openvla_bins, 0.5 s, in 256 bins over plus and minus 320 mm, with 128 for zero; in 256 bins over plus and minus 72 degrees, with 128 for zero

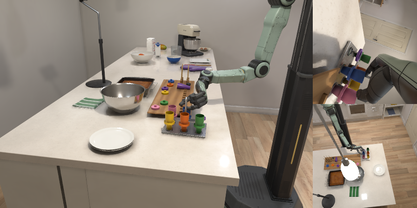R 152 10 1245, -84 46 -30, 47 32 -82, 29, tips 20 21 149, 19 86 149, 8 52 89, -13 48 80. Base. Camera 588, 0 -92 -38

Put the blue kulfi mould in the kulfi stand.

128 121 126 128 128 128 98 128 128 128 128 131 128 128 128 128 128 128 128 128 128 128
